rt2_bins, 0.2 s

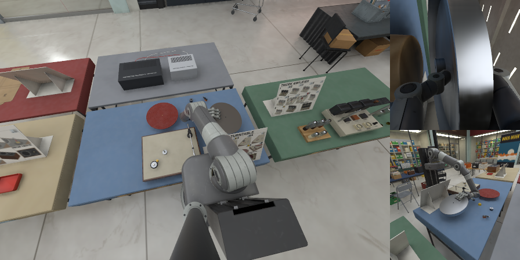R 554 -148 123, -23 -97 12, 3 12 99, 1, tips 0 -18 175, 30 6 176, 0 6 176, -30 6 176. Base. Head -10 63. Camera 4 146 1028, 45 -8 -89, -17 -98 0

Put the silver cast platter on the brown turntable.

0 128 128 137 121 131 128 255 128 128 128 128 128 128 128 128 128 128 128 128 128 128 128 128 128
